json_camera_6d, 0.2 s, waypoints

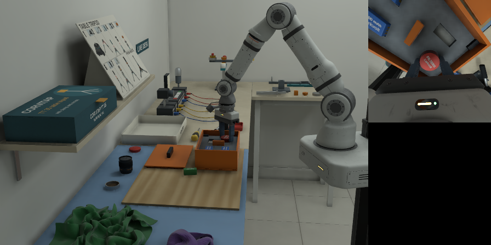R 186 64 2005, 3 96 29, -59 -22 78, 50. Base. Camera 743, -2 -96 -29
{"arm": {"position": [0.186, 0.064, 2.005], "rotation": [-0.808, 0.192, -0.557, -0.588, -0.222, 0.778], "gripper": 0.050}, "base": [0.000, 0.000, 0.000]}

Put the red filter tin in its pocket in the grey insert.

{"arm": {"position": [0.186, 0.066, 2.005], "rotation": [-0.808, 0.192, -0.557, -0.588, -0.223, 0.777], "gripper": 0.040}, "base": [0.000, 0.000, 0.000]}
